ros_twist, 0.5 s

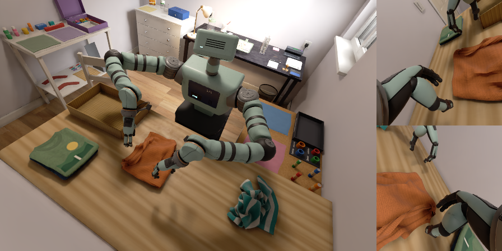R 542 -142 120, 1 1 -100, 90 43 1, 46, tips 13 10 104, 18 69 105, 3 69 105. L 595 75 119, 1 0 -100, -71 71 -1, 47, tips 12 -10 105, 18 -69 105, 3 -69 105. Base. Camera 873 245 794, -62 -24 -75, -49 86 12

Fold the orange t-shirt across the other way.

right_twist: {linear: {x: -0.123, y: -0.037, z: 0.023}, angular: {x: -0.01, y: 0.00, z: 0.14}}
right_gripper: {position: 0.045}
right_thumb: {thumb_x: 0.000, thumb_y: 0.000, thumb_z: 0.000}
right_index: {index_x: 0.000, index_y: -0.002, index_z: 0.000}
right_middle: {middle_x: 0.000, middle_y: 0.000, middle_z: 0.000}
left_twist: {linear: {x: -0.051, y: 0.016, z: 0.022}, angular: {x: 0.00, y: 0.00, z: -0.42}}
left_gripper: {position: 0.045}
left_thumb: {thumb_x: 0.000, thumb_y: 0.000, thumb_z: 0.000}
left_index: {index_x: 0.000, index_y: 0.002, index_z: 0.000}
left_middle: {middle_x: 0.000, middle_y: 0.000, middle_z: 0.000}
cmd_vel: {linear: {x: 0.000, y: 0.000}, angular: {z: 0.000}}
